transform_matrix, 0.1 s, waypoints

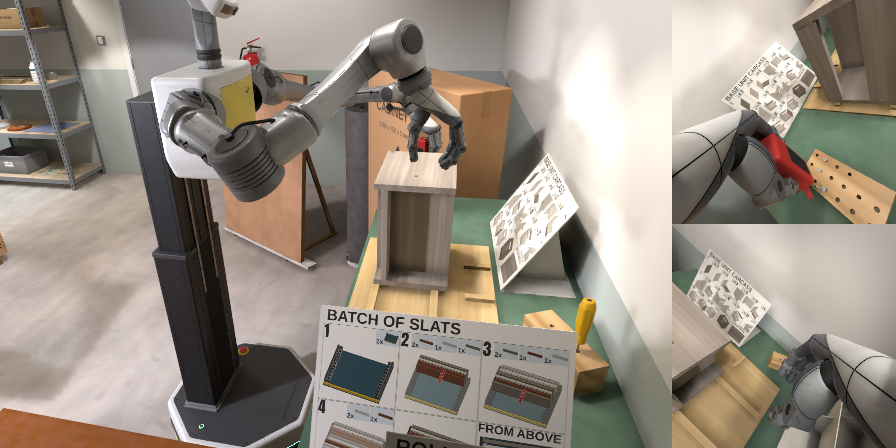R 650 -288 1186, -18 0 -98, 97 17 -18, 43, tips 14 21 134, 25 80 135, 7 81 136, -11 81 131. L 617 420 956, 1 0 -100, -82 57 0, 35, tips 14 -25 134, 22 -76 135, 6 -76 135, -12 -65 130. Base. Camera 668 -1229 1509, -20 87 -45, 98 21 -3
right matrix: -0.163 0.970 -0.178 0.650 0.986 0.166 0.000 -0.288 0.030 -0.176 -0.984 1.186; gripper: 0.043; thumb: 0.014 0.021 0.134; index: 0.025 0.080 0.135; middle: 0.007 0.081 0.136; ring: -0.011 0.081 0.131
left matrix: -0.574 -0.819 0.007 0.617 -0.819 0.574 0.002 0.420 -0.006 -0.004 -1.000 0.956; gripper: 0.035; thumb: 0.014 -0.025 0.134; index: 0.022 -0.076 0.135; middle: 0.006 -0.076 0.135; ring: -0.012 -0.065 0.130
base: 0.000 0.000 0.000

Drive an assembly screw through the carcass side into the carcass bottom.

right matrix: -0.173 0.969 -0.175 0.650 0.984 0.177 0.006 -0.288 0.037 -0.171 -0.985 1.186; gripper: 0.044; thumb: 0.014 0.020 0.134; index: 0.025 0.081 0.135; middle: 0.007 0.082 0.136; ring: -0.011 0.082 0.132
left matrix: -0.572 -0.820 0.002 0.617 -0.820 0.572 0.002 0.420 -0.003 -0.001 -1.000 0.953; gripper: 0.020; thumb: 0.018 -0.075 0.110; index: 0.021 -0.043 0.122; middle: 0.006 -0.057 0.128; ring: -0.012 -0.069 0.131
